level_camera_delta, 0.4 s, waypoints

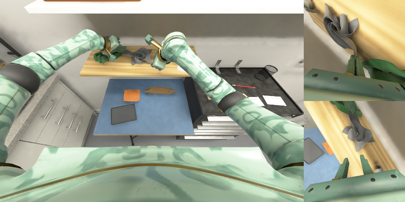R 13 345 469, -32 71 63, 33 -54 77, 35. L -178 367 600, 46 62 63, -83 55 5, 2. Base. Head 0 58. Camera 1582, 0 85 53, 100 0 0

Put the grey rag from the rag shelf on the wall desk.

R500500500 L500500501501500501498 B505507501
